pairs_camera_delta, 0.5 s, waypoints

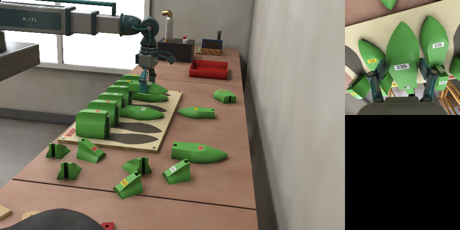R -95 -102 1472, -6 94 34, -31 30 -90, 77. Camera 493, 5 -94 -33

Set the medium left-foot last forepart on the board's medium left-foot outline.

position x=-1 y=+20 z=+7 grip=-10
